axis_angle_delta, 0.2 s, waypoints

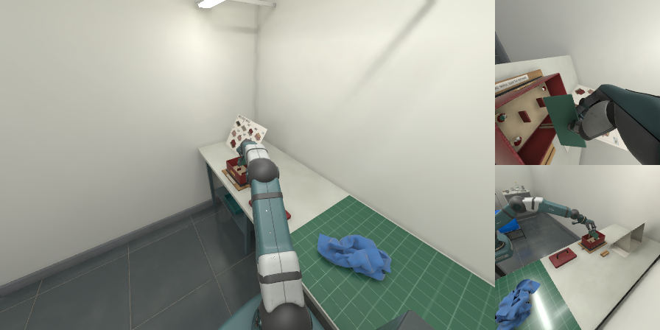R 776 -355 168, 16 -50 -85, 99 9 13, 0, tips 15 40 123, 24 52 125, 7 51 125. Base. Head -33 35. Camera 15 125 733, 69 -45 -57, -54 -84 0

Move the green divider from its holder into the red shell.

position: 3.1 1.5 -0.5; rotation: 0.02 -0.05 1.00 1.1; thumb: 0.6 3.9 -2.4; index: -0.7 -2.3 -1.3; middle: -0.2 -2.1 -1.4
base: 0.0 0.0 0.0
